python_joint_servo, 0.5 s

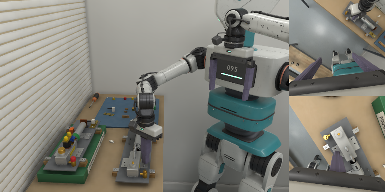R joints 68 20 -68 78 67 -99 44, 527 -107 34, 0 0 -100, 13 -99 0, 0. L joints 127 29 -83 113 130 -98 89, 289 78 324, 0 0 -100, 0 -100 0, 128. Torso joints 397. Base. Camera 1098 562 664, -60 -71 -37, -76 65 0
right.servo_j([1.195, 0.348, -1.179, 1.358, 1.164, -1.735, 0.772])
right.gripper.move(0.000)
left.servo_j([2.219, 0.501, -1.449, 1.972, 2.272, -1.718, 1.562])
left.gripper.move(0.128)
torso.move(0.397)
base.move(0.000, 0.000, 0.000)

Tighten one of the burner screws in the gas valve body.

right.servo_j([1.108, 0.307, -1.053, 1.344, 1.045, -1.799, 1.895])
left.servo_j([2.218, 0.499, -1.450, 1.966, 2.271, -1.720, 1.558])
